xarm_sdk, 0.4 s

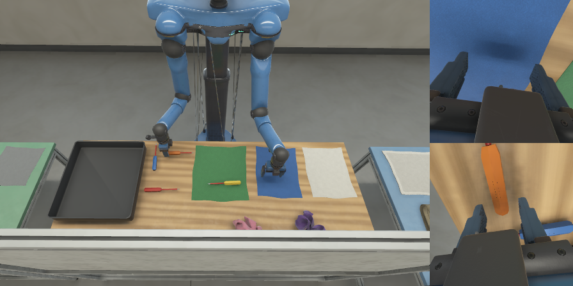R 361 -305 37, -1 0 -100, 100 2 -1, 50. L 523 312 59, 0 0 -100, 0 -100 0, 94. Base. Camera 1092 -19 1278, -54 1 -84, 0 100 1
right.set_servo_cartesian([360.7, -304.7, 37.4, -179.6, 0.0, 91.4])
right.set_gripper_position(448)
left.set_servo_cartesian([523.3, 312.2, 58.7, -180.0, 0.0, 0.0])
left.set_gripper_position(850)
base.move(0.0, 0.0, 0.0)

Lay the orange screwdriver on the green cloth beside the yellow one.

right.set_servo_cartesian([360.6, -303.5, 13.4, -179.7, 0.1, 91.2])
base.move(-0.1, 0.0, 0.0)
